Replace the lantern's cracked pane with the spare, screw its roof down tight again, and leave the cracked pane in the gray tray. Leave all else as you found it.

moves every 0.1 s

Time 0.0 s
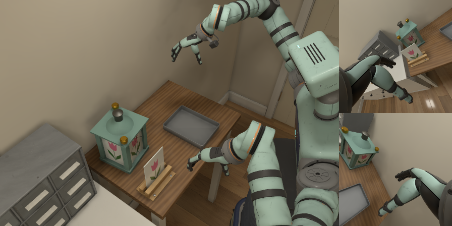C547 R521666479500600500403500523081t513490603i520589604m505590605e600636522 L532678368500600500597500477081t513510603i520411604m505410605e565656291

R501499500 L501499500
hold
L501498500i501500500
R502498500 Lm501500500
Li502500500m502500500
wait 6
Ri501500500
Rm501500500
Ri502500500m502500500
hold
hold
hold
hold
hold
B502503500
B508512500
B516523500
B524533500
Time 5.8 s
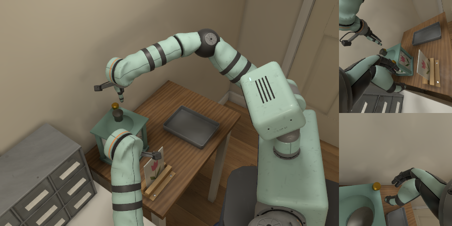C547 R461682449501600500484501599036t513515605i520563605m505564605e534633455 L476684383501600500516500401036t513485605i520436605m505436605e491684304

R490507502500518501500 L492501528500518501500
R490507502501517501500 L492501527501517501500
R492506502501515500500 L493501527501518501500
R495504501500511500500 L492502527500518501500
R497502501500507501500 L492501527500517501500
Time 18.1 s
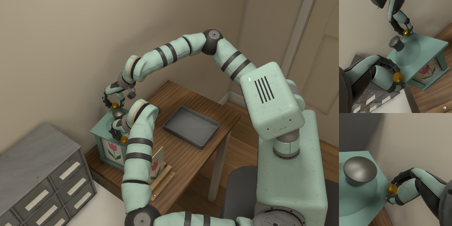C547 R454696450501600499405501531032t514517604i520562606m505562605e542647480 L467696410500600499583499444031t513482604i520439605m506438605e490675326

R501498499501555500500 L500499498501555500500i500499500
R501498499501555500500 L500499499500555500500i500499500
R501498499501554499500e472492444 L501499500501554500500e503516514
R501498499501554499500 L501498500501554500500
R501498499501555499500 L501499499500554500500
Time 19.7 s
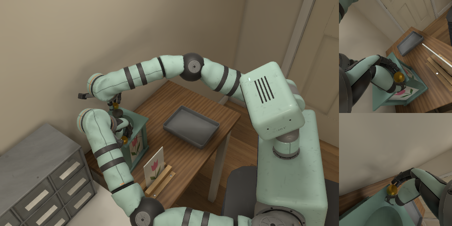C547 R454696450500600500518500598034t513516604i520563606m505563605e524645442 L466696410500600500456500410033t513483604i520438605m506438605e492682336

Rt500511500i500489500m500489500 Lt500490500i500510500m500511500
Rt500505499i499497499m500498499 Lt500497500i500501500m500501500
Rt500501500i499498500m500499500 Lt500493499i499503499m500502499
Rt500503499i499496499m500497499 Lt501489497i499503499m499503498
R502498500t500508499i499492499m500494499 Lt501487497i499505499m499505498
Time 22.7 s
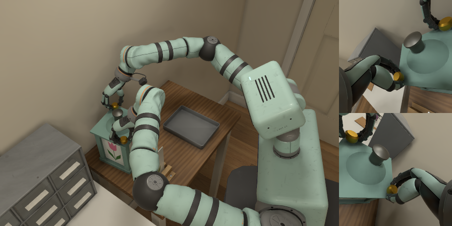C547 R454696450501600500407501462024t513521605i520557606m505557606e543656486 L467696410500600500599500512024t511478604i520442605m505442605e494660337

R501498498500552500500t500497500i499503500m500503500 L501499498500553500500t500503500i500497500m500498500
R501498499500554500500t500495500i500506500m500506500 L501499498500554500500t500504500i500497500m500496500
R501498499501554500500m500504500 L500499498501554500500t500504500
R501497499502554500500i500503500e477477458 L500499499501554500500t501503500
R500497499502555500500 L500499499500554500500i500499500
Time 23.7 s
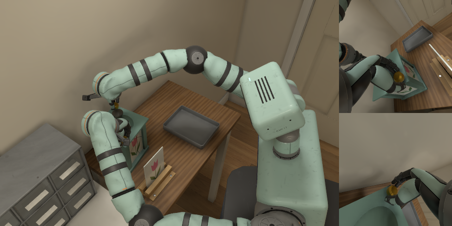C547 R453696451500600499510501600034t513516605i520563606m505563606e525644445 L466696409500600500464500407033t512483604i520438605m505437605e492682334

L503498501500510500500
L503497500
hold
R502499500500500500500
hold
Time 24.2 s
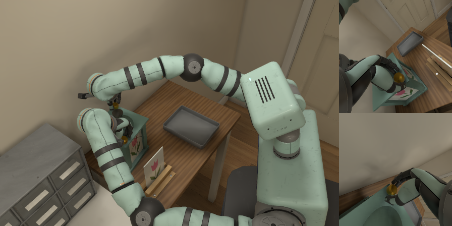C547 R454696450500600500518500598034t513516605i520563606m505563606e524646442 L467696409500600500456500410033t512483604i520438605m505437605e492681336

L500500500
hold
hold
hold
Rt500506500i500493500m500494500 Lt501495500i500505500m500506500
Ri500489500m500489500 Lt501490500i500511500m500511500
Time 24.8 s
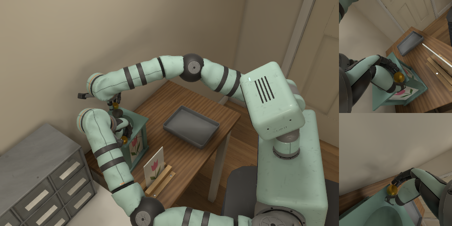C547 R454696450500600499518501598033t513517605i520562606m505562606e523646442 L466696410500600500456500410032t512483604i520438605m505438605e492681336

Rt500506500i500493500m500494500 Lt501496500i500501500m500502500
Rt500505500i500494500m500496500 Lt500501500i500501500m500501500
Rt500501500i500497499m500497499 Lt500497499i500502499m500502499
Rt500506498i500494498m500495498 Lt500491498i500506499m500506498
Rt501511497i499492498m500492497 Lt501486496i499508498m500508497
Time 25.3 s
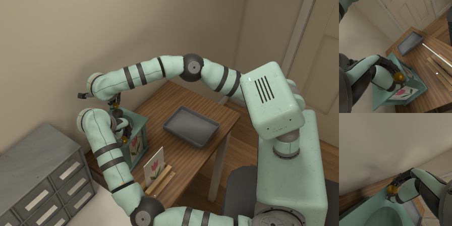C547 R454696450500600499518500598021t513522605i520555606m506556606e523646442 L466696410500600500456500410021t513479604i520445605m505445605e492681336

Rt501514496i499491498m499491497
R502498499500488500500 L501498498500488500500t501487497m500506498
R502499499500466500500 L501498499500466500500
R502498499500451501500 L502498499500451501500e496510472
R503498499499447501500i498492497m500493497 L502498499500447501500
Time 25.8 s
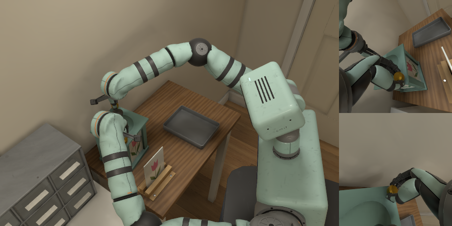C547 R454696450500600500464500593020t514522604i521554606m505555606e530640454 L466696409500600499510499400020t512477604i520445605m505445605e491684327

R502499499499446500500 L501498499501447500500
R502498499499446500500 L501498500501447500500
R502498499499446500500e521518543 L501498500501447500500e499479506
R502498500499446501500 L502498499501446500500
R502498500499447501500 L502498500500447500500
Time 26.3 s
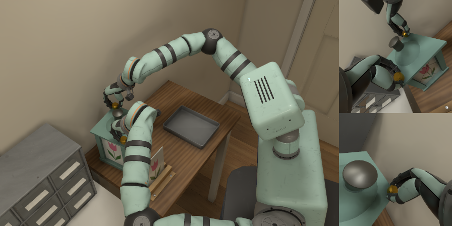C547 R454696450501600500401501517020t514522604i520554606m505555605e542646480 L466696409500600500590500457020t512478604i520445605m505445605e490674325

R501498500499447500500 L501499500500447500500
R501498500499447500500 L501499499500446500500
R501498500499447501500 L501498499499446500500
R500498500499458501500t499513497 L501498499499459500500t504488497
R500498500498480501500 L501498499500481501500
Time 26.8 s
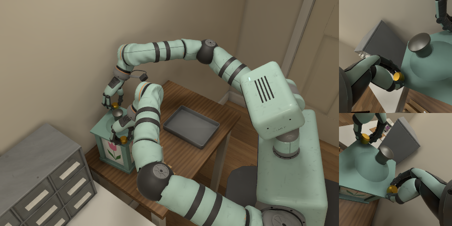C547 R454696450500600500424500435020t514522604i520554606m505555605e541661485 L466696410500600500591500541020t512478604i520445605m505445605e498654344

R501498499499495500500
L502498498
hold
hold
Rt498513496
R501497498 L503498498
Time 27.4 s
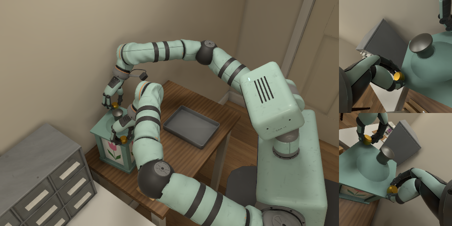C547 R454696450500600499425500434020t513522605i520554605m505555605e541661485 L466696410499600500591501542020t513478604i520445605m505445605e499653345

hold
hold
hold
R502497499500501500500t499507498i499496499m500497499 Lt501494498i500503499m500503499
R502496500500505500500t501500500i500499500m500499500 L502497498500505500500t499500500i500501500m500501500
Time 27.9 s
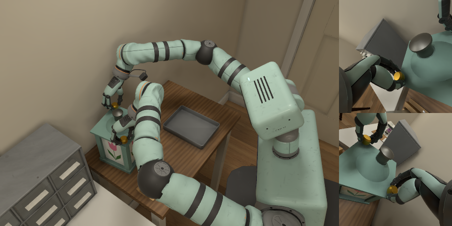C547 R454696450500600499423500436021t512522604i520554606m505555606e541661485 L466696410499600500591500541021t514478604i520444605m505445605e499653345

R501496500501521500500t500499500i500501500m500501500 L502497498500522499500t500501500i500499500m500499500
R501497499501539500500t500498500i500502500m500501500e509477501 L502498499500539499500t500501500i500498500m500498500e482534471
R502498498500549500500t500498500i500502500m500502500 L501499498500548500500t500502500i500498500m500498500
R502498498500552500500t500497500i500503500m500503500 L501499498501552500500t500503500i500498500m500498500
R501498499500553500500t500496500i500507499m500507499 L501499498501554500500t499504500i499495500m500494500
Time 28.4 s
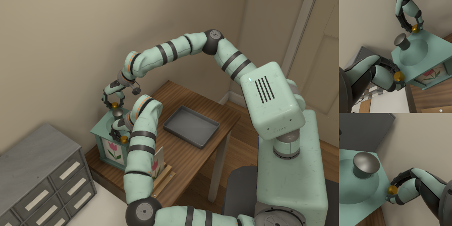C547 R454696450501600499401501511027t513519604i520558606m505559606e544649483 L467696409500600500593499462027t514481604i520441605m505441605e491668330

R501498499501554500500 L500499498500554500500i499495500
R501498499501555500500i500504500m500504499e477478458 L500499499500554500500
R501498499501555500500m501500500 L500499499501554500500i500499500m500499500
R501498499502554499500 L501499499501554500500
R501498499502554499500 L501499499501554500500e503512520
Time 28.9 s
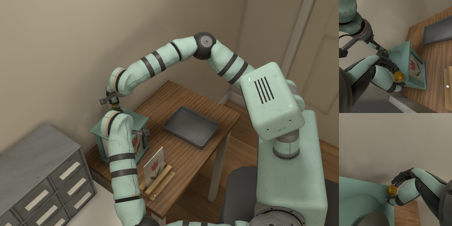C547 R454696450500600499460501592035t512516604i520563606m506563605e534639462 L466696409500600500514500401034t513483604i520437605m505437605e490683324

R502498499501555499500 L501499500500554500500i500501500
R502498499501551499500 L502500501500551500500
R502499498501530499500 L502499501500532500500
R502499497500510500500
L503498500500501501500
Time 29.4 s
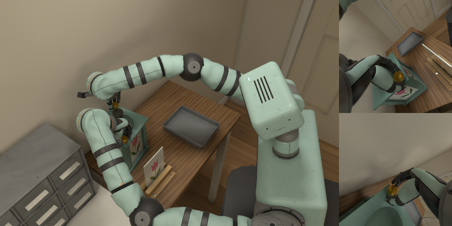C547 R453695450500600499518501598034t512516604i520563606m506563605e524645442 L466696409500600500456500410034t513483604i520437605m505437605e492681336

hold
L501498499
hold
hold
R503500501 L501499500
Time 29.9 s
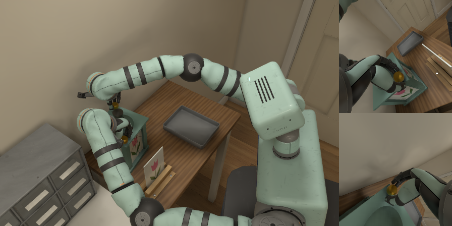C547 R453696450500600499518501598034t512516604i520563606m506563605e524645441 L466696409500600500456500410034t513483604i520438605m505437605e492682335

L501499500
hold
hold
Rt500503500i500496500m500497500 Lt500498500i500503500m500503500
Rt500509500i500491500m500492500 Lt500492500i500508500m500509500
Rt500502500i500497500m500499500 Lt500499500i500502500m500502500
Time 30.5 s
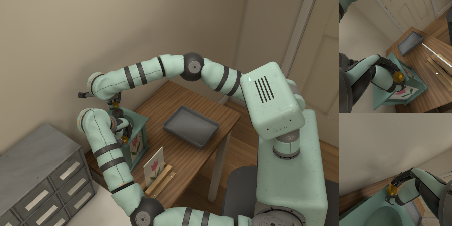C547 R454696450500600499518501598029t513519604i520560606m506560605e524645442 L466696410500600500456500410029t513481604i520440605m505440605e492682336

Rt501507499i499497499m499497499 Lt500494499i500502499m500503499
Rt500499500i500498500m500496500 L501498499t500491498i500504499m500503498
Ri500499500 Lt501487497i499507499m500506498
hold
Rt500504499i500498499m500500499 Lt501489497i499507498m500506498
Rt501510498i499495499m499497498 Lm500506498
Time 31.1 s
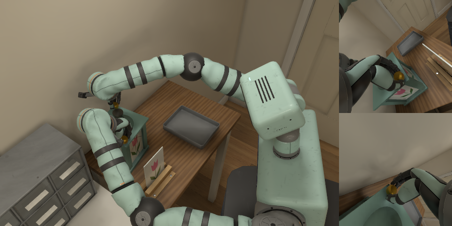C547 R454696450500600499518501598023t512521604i520557605m506556605e524645442 L466696410500600500456500410021t513476604i520443605m506443605e492681336

Rt501514496i499493498m499495497
R502499500501496500500t501513497 L501498499500496500500
R502499500500477500500i499493498m500494498 L501498499500477500500
R502498500500457500500t501510498i499494499m500496499 L501498499500457500500
R502498500500448500500t501511497m500495499 L502498499500448500500e496506473
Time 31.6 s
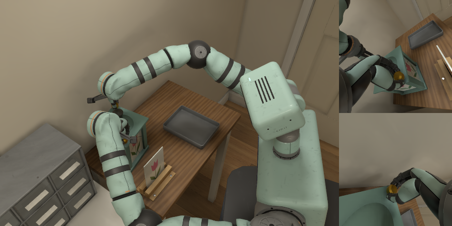C547 R454696450501600500474500597020t513523604i520556605m505555605e529640451 L466696409500600499499499400020t513476604i520443605m506443605e491684329

R502498500499446500500t500512497 L502498500500447500500
R502499500499446501500i499493498 L501498500501447500500
R501499500499446501500 L501498500501446500500
R501499500499446500500 L501498500501446500500e501476511
R501499500499446500500 L501498500500447500500
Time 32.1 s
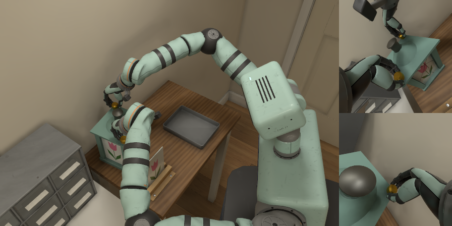C547 R454696450501600500404501527020t513524604i520556605m505556605e541645478 L466696410500600500585500448020t513476604i520443605m506444605e490675324

R501499499499446501500 L501498499500447500500
R502499499499447501500 L500499499500447500500
R501499499499446501500 L500499499500446500500
R501499499499450501500 L501498499500450500500
R501498499499469501500 L501497498499469501500
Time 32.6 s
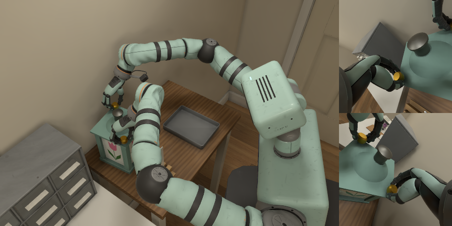C547 R454696451500600500422500437020t513524604i520556605m505556605e542660485 L466696410500600500592500539020t512477604i520444604m506444604e497655343

Lt503487497i499505499m499505499
Rt499509497
R501498498500500500500t498507499i499495499m501496499 L501498498
hold
Rt499507498
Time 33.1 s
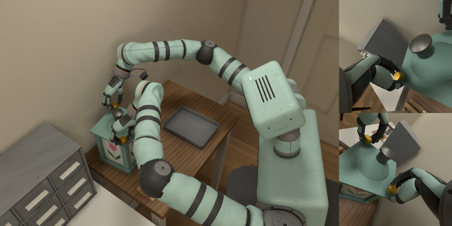C547 R454696451500600499425499434021t512523605i520556605m505556605e541661485 L466696410499600500591501543020t514477604i520443605m505444605e499653345

R501499499t499508498
hold
hold
R500499498
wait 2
R501498498500501500500t500507498m500497499 Lt501491498i499505499m500504499
R501498498500505500500t500503500i500499500m500499500 L501499499501505500500t500497500i500502500m500501500
R501499499501521499500t500499500i500501500m500501500 L501499499501522500500t500501500i500499500m500499500
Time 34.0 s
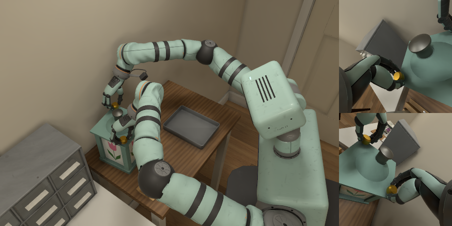C547 R454696450500600499422499437021t512522604i520556605m506555605e541661485 L466696410500600500592500539021t513477604i520443605m505444605e498653344

R501499499501539499500t500499500i500502500m500502500 L501499498500539500500i500499500m500499500e482532470
R501498498500549500500t501498500i500502500m500502500 L501500498500549500500t500502500i500498500m500498500
R501498498500552501500t501498500i500503500m500502500 L501499499500553500500t500503500i500497500m500498500
R501497498500554501500t501495500i500505500m500505500e492470477 L501498498500554500500t500504500i500496500m500496500
R501497499501555500500m500505500 L501498498500554500500i500498500
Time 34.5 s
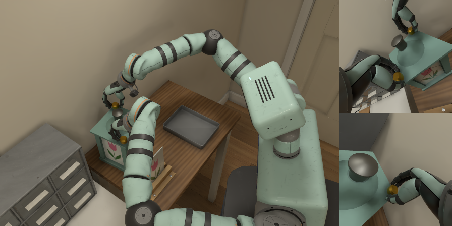C547 R454696450500600498402501522028t512519605i520560606m506559605e543647481 L467696410500600499588499453028t514480604i520439605m505440605e491672327

R501497499501554500500t500497500 L500499498501554500500t500503500i500499500
R501498499501554500500t500499500 L499499498501555500500t499503500e500531497
R501498499502555499500 L500499499501555500500i500499500m501499500
R501498499502555499500 L501500500501554500500
R501497499501554499500 L501498500500554500500
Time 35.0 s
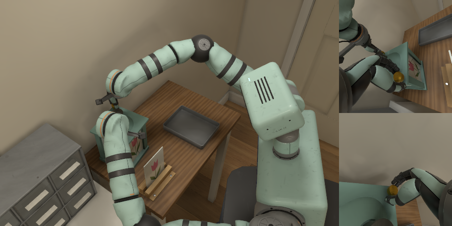C547 R454696450500600499470501595034t512516605i520562606m506563605e531640456 L466696410500600500503500400034t513484604i520438605m505437606e491685327

R502497499501550499500 L501498500500550500500
R502497498501531500500 L502498500501531500500
R502498498
L503498500500501501500
hold
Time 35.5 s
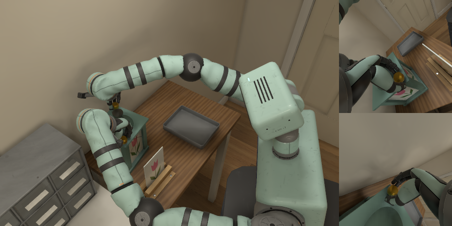C547 R453696450500600499518501598034t512516605i520562606m506563605e524645442 L466696410500600501456501410034t513484604i520438605m506437606e492681335

hold
hold
R502499500
L501498499
R503498500
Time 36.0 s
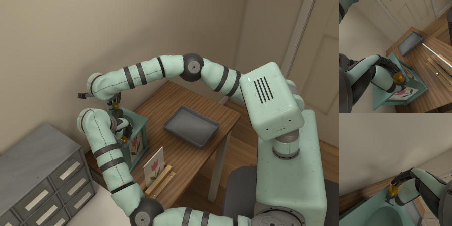C547 R453696450500600500517500598034t512516605i520562606m506563605e524645442 L466696410500600501456501410034t513484604i520438605m506437606e492681335

hold
hold
Rt500504500i500497500m500497500 Lt500497500i500502500m500503500
Rt500509500i500491500m500491500 Lt500491500i500508500m500509500
Rt500503500i500498500m500498500 Lt500498500i500502500m500502500
Rt501507499i499496499m500497499 Lt500494499i500503500m500503499
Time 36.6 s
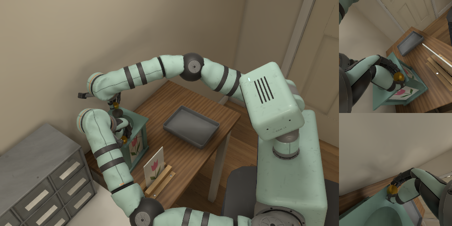C547 R454696450500600500517500598024t512521605i520557606m506558606e524645442 L466696410500600501456501410024t513479605i520442605m506443606e492681335

Rt501500500i500495500 Lt500501500i500503500m500504500
Rt500504499i500496499m500496499 Li500505500
Rt501508498i500495499m499494499 Li500505500m499500500
Rt501514496i499494498m499493498 Lt500498500i500501500m500502499
Lt500492498i500501499m500504498
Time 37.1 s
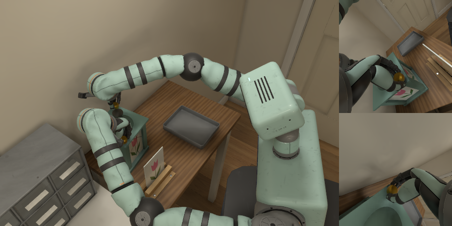C547 R454696450500600499517501598020t513523604i520555605m505556605e524645442 L466696410500600501456501410023t513480605i520445606m505444605e492681335

Ri499494498m500494498 Lt501489497i499503498m500505498
R502498500500497500500 L501499499500496500500t501490498i499504499
R502499501500478500500 L501499499499477500500m500506498
R502499500500457500500 L501498499499457500500e497511475
R502498500500448500500 L501498500500449500500i500505499
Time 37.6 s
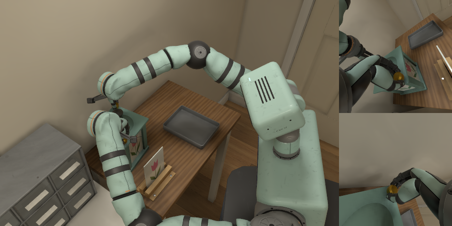C547 R454696450501600500474500597020t513523604i520555605m505556605e528640452 L466696409500600499499499400021t513477604i520444605m506444605e491684329

R502499500499446500500 L501499500501447500500t501490497i499506498m499508497
R502499500499446501500 L501499499501446500500t501488497i499506498m499508497
R502499500499446501500 L501499499500446500500i499506498m499509497
R501499500499446500500 L501499499500446500500e500476511
R501499500499446500500 L501499499500446500500
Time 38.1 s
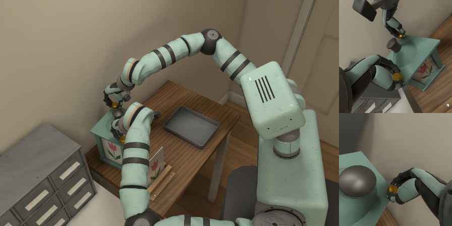C547 R454696450501600500404501528020t514523604i520555605m505556605e541645478 L466696410501600500585499448020t513477604i520445605m505444605e490675324

R501498500499446501500 L501499499500447500500
R501498500499446501500t499513497 L502498499500447501500
R501498500499447501500 L502499498499447501500
R501498500499450501500 L501498498499450500500
R501499500499469501500 L501498498500469501500
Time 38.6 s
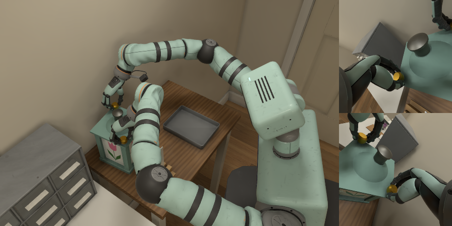C547 R454696450500600500422500438020t514524604i520556605m505556605e542660485 L466696410500600500592500539020t513477604i520445605m505444605e497655343

R501499499499489500500 L502498498500489501500
L502498498
Rt498509497m500495498 Lt501489497m500507498
Rt498506498i499496499m500497499 Lt501491498i499504499m500506498
R501498499500501500500t499502500i500499500m500499500 L502498499500502500500t500497500i500501500m500502500
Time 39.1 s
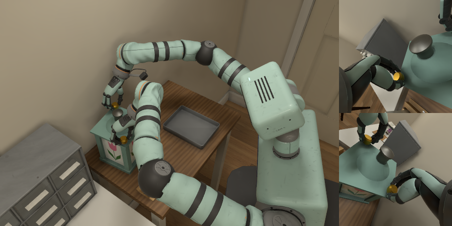C547 R454696450500600499425500434021t513523604i520556605m505556605e540662485 L466696410499600500590500543020t513477604i520445605m505444605e499653345

R501498499500505500500t501500500i500501500m500501500 L502498499500506500500t500501500i500499500m499500500
R501498500501522500500t500499500i500501500m500501500 L502498499500521500500t500501500i500499500m500499500
R501499499501539500500t500499500i500502500m500502500e510478502 L501499499500538500500t500502500i500499500m500498500e482533470
R501498498500548500500t500498500i500502500m500503500 L501499498500549500500t500503500i500498500m500498500
R501498498500552500500t500494500i500505500m500505500 L501499497500553500500t500505500i500495500m500495499
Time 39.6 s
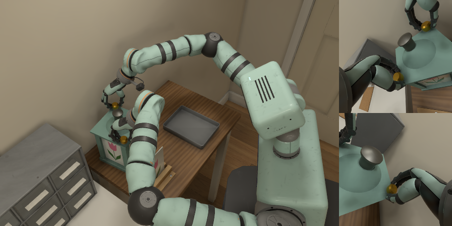C547 R454696451501600499400501491026t513521604i521559605m505559605e544653485 L467696410500600500598500482026t513480605i520442605m505441606e493664334

R501498498500554500500 L500499498500554500500i500495500m500495499
R501498498501555500500i499503500 L500499498500554500500t499503500m500497499
R501498498501555500500t499498500 L500499498501554500500
R501497499501554500500e475482452 L500499498501554499500e501530497
R501497499501554500500 L500499499500554500500
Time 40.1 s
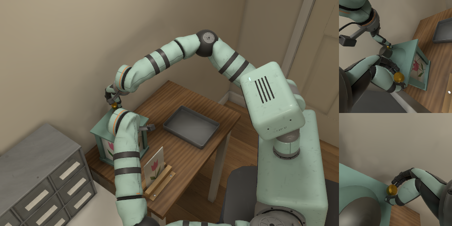C547 R454696451500600498442501581035t513516604i520563605m505563605e536640468 L466696409500600499534499406034t513484605i520438605m505437605e490682323

R501497499502554499500 L500499500500554500500
R502499499501555499500 L501499500500554500500
R502499498501551499500 L501499500501551500500
R502498497501530499500 L502498500501531500500
R502498497501510500500 L502498500500510500500
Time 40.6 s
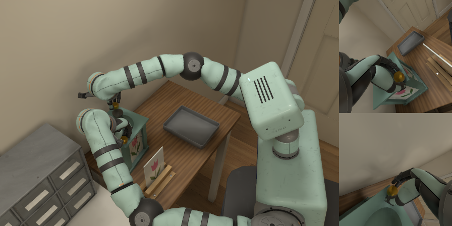C547 R453696450500600500518501598035t513516604i520563605m505563605e524645443 L466696409500600501456501410034t513484605i520438605m505437605e492681335

L503498500
L503498500500500501500
hold
hold
Rt500503500i500497500m500497500 Lt500496500i500503500m500502500
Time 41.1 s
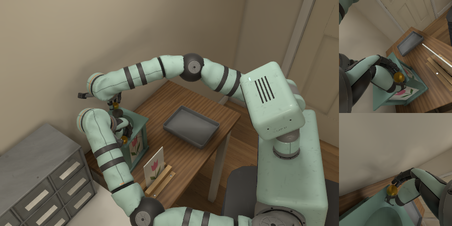C547 R454696450500600500518500598035t513516604i520563605m505563605e524645442 L466696410500600501456500410034t513484605i520438605m505437605e492681335

Rt500509500i500492500m500492500 Lt500494500i500508500m500508500
Rt500502500i500498500m500498500 Li500510500m500511500
Rt500506499i500497499m500497499 Lt500495500i500505500m500504500
Rt500499500i500496500m500496500 Lt500501500i500502500m500502500
Lt501495499i499502499
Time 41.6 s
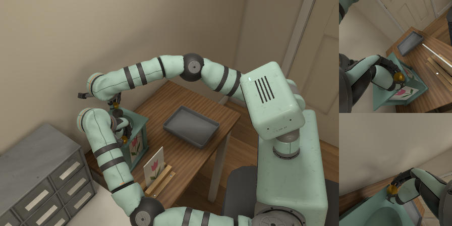C547 R454696450500600500518500598024t513520604i520556605m505556605e524645442 L466696410500600501456500410023t513480605i521445606m505444605e492681335

Rm500496500 Lt501490497i499505498m500504498
Rt500504499i500500499m500499499 Lt501485496i499507498m500506498
Rt501510498i500498499m500498499 Lt501489497i499505498m500504498
Rt501514497i499496499m500496498 Lt500492498i499504499m500503499
R502498500500496500500t501514497i499494499m500494498 L501498499500496500500
R502499501500477500500m500493498 L501498499499477500500
